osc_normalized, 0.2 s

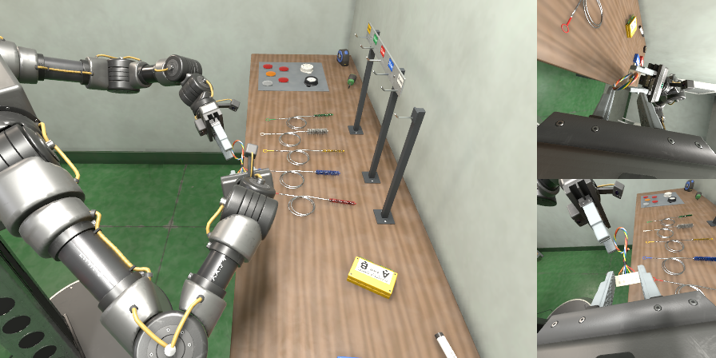R 482 -308 947, 46 77 -44, 88 -47 9, 39. L 494 -225 963, -16 -91 -38, -24 -34 91, 40. Camera 94 -852 1534, 48 56 -67, 77 -64 2

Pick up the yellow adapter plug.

[-0.005, 0.080, 0.009, -0.008, -0.036, 0.113, 1.00, -0.006, -0.070, -0.031, 0.000, 0.000, 0.000, 0.28]
